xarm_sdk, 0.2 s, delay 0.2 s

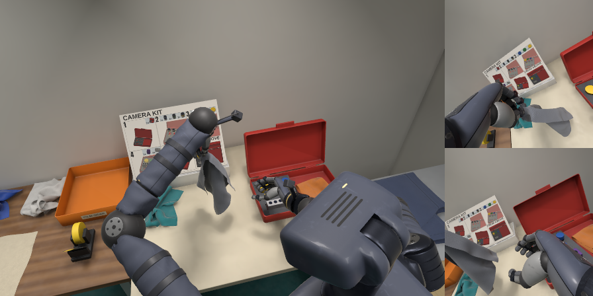R 517 -80 201, 56 68 -47, 77 -63 0, 39, tips 15 19 124, 21 74 125, 4 74 125, -12 75 122, -28 77 109. L 596 73 377, 0 0 -100, -100 1 0, 0, tips 17 -47 122, 26 -57 126, 4 -53 124, -13 -49 122, -27 -51 109. Base. Camera -77 249 977, 72 -26 -64, -39 -92 -7
right.set_servo_cartesian([516.7, -79.7, 200.9, 179.8, -62.2, 50.9])
right.set_gripper_position(349)
right.move_thumb(14.8, 19.4, 124.1)
right.move_index(21.5, 73.8, 125.5)
right.move_middle(3.7, 74.0, 125.3)
right.move_ring(-12.5, 74.9, 121.6)
right.move_little(-27.6, 76.6, 109.0)
left.set_servo_cartesian([595.8, 72.9, 377.4, 180.0, 0.0, -90.6])
left.set_gripper_position(0)
left.move_thumb(16.7, -47.4, 121.8)
left.move_index(25.5, -57.4, 126.2)
left.move_middle(3.6, -52.8, 124.1)
left.move_ring(-12.6, -49.3, 121.8)
left.move_little(-27.4, -51.5, 108.7)
base.move(0.0, 0.0, 0.0)

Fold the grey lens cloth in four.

right.set_servo_cartesian([516.4, -79.1, 200.8, 179.7, -62.1, 51.1])
right.set_gripper_position(352)
right.move_thumb(14.9, 19.5, 124.1)
right.move_index(21.5, 73.4, 125.4)
right.move_middle(3.8, 73.6, 125.2)
right.move_ring(-12.5, 74.3, 121.5)
right.move_little(-27.6, 76.2, 109.0)
left.set_servo_cartesian([597.9, 65.9, 377.8, 179.9, -0.1, -89.6])
left.move_thumb(19.3, -73.1, 106.9)
left.move_index(19.4, -36.2, 116.8)
left.move_middle(4.2, -46.9, 121.2)
left.move_ring(-12.6, -49.2, 121.8)
left.move_little(-27.3, -51.9, 108.7)
base.move(-0.1, 0.0, 0.0)
